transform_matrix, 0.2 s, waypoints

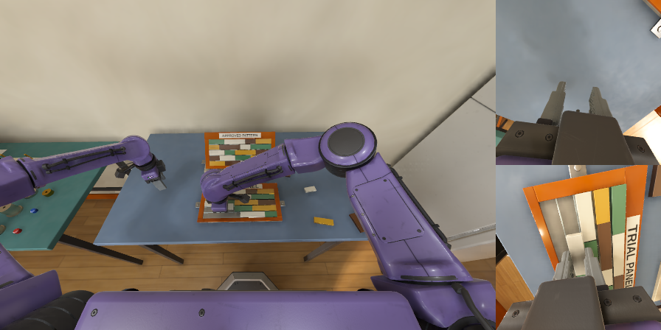R 406 96 50, 14 1 -99, 99 2 14, 22. L 499 364 74, 0 0 -100, -92 -38 0, 40. Base. Head 0 52. Camera 126 0 666, 62 0 -78, 0 -100 0
right matrix: -0.017 0.989 0.144 0.406 1.000 0.016 0.007 0.096 0.005 0.144 -0.990 0.050; gripper: 0.022
left matrix: 0.381 -0.925 0.000 0.499 -0.925 -0.381 0.003 0.364 -0.003 -0.002 -1.000 0.074; gripper: 0.040
base: 0.000 0.000 0.000
head: 0.000 0.902

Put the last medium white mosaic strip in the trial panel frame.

right matrix: -0.017 0.989 0.145 0.406 1.000 0.016 0.007 0.096 0.005 0.145 -0.989 0.043; gripper: 0.012
left matrix: 0.381 -0.925 0.000 0.499 -0.925 -0.381 0.003 0.364 -0.003 -0.001 -1.000 0.074
